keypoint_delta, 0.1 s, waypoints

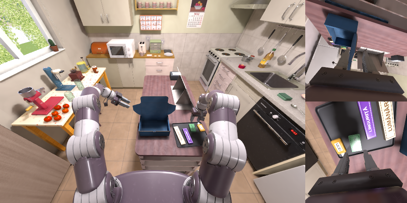R 334 663 482, -1 100 0, -100 -1 2, 44. L -190 556 555, 73 68 6, -9 1 100, 40. Base. Camera 1647, 0 69 72, 100 0 0

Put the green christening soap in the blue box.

R499525490510499500493500500 L500500500498501504500500495 B500500501
